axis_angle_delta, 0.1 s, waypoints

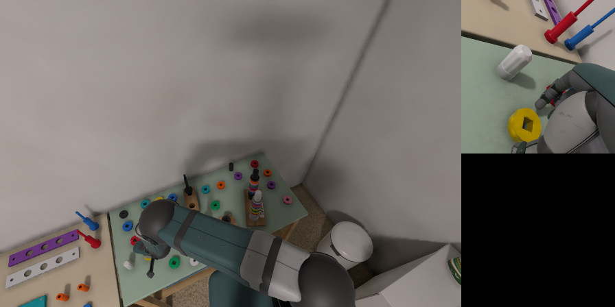R 331 487 28, 3 -2 -100, 46 89 0, 34, tips 15 13 124, 15 81 125, 6 44 74. Base. Camera 15 164 1071, 62 -8 -78, -12 -99 0

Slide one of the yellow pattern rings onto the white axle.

position: 0.1 0.0 -1.2; rotation: 0.37 0.03 -0.93 0.8; gripper: 3.4; thumb: 0.0 0.0 0.0; index: 0.0 0.1 0.0; middle: 0.0 0.0 0.0
base: 0.0 0.0 0.0
